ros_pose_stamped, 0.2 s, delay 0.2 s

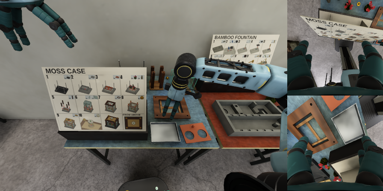R 423 -198 185, 1 -1 -100, -81 59 -2, 112, tips 19 -66 131, 19 66 131, -19 66 131, -19 -66 131. L 485 214 482, 0 0 -100, 0 -100 0, 112, tips 19 66 131, 19 -66 131, -19 -66 131, -19 66 131. Base. Head -8 48. Camera 132 -12 602, 67 -10 -74, -15 -99 0
right_pose: {position: {x: 0.4228, y: -0.1982, z: 0.1848}, orientation: {x: -0.452, y: 0.892, z: -0.008, w: 0.004}}
right_gripper: {position: 0.1117}
right_thumb: {thumb_x: 0.0186, thumb_y: -0.0659, thumb_z: 0.1312}
right_index: {index_x: 0.0186, index_y: 0.0657, index_z: 0.1312}
right_middle: {middle_x: -0.0186, middle_y: 0.0657, middle_z: 0.1312}
right_ring: {ring_x: -0.0186, ring_y: -0.0657, ring_z: 0.1312}
left_pose: {position: {x: 0.4848, y: 0.2140, z: 0.4823}, orientation: {x: -1.000, y: 0.000, z: 0.001, w: 0.000}}
left_gripper: {position: 0.1117}
left_thumb: {thumb_x: 0.0186, thumb_y: 0.0661, thumb_z: 0.1310}
left_index: {index_x: 0.0186, index_y: -0.0661, index_z: 0.1310}
left_middle: {middle_x: -0.0186, middle_y: -0.0661, middle_z: 0.1310}
left_ring: {ring_x: -0.0186, ring_y: 0.0661, ring_z: 0.1310}
base: {forward: 0.0000, left: 0.0000, turn_left: 0.000}
head: {pan: -0.148, tilt: 0.830}

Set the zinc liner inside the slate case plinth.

right_pose: {position: {x: 0.3642, y: -0.1640, z: 0.1025}, orientation: {x: -0.664, y: 0.748, z: -0.001, w: 0.003}}
left_pose: {position: {x: 0.4854, y: 0.2143, z: 0.4818}, orientation: {x: -1.000, y: 0.000, z: 0.001, w: 0.000}}
base: {forward: -0.0001, left: 0.0000, turn_left: 0.000}
